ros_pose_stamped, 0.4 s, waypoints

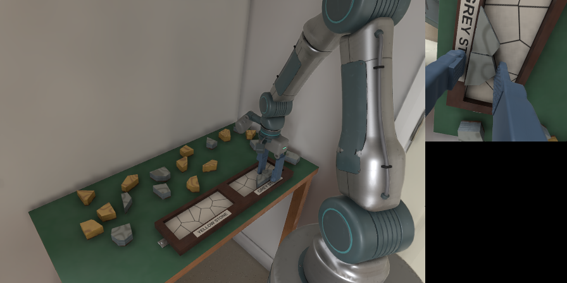R 330 -267 34, 0 1 -100, 96 -27 0, 43. Base. Camera 98 477 643, 42 -72 -55, -84 -53 5
pose: {position: {x: 0.3296, y: -0.2665, z: 0.0336}, orientation: {x: -0.796, y: -0.605, z: -0.003, w: 0.004}}
gripper: {position: 0.0432}
base: {forward: 0.0000, left: 0.0000, turn_left: 0.000}

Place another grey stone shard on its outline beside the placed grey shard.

pose: {position: {x: 0.3307, y: -0.2658, z: 0.0630}, orientation: {x: -0.799, y: -0.602, z: -0.002, w: 0.004}}
gripper: {position: 0.0532}
base: {forward: 0.0000, left: 0.0001, turn_left: 0.000}
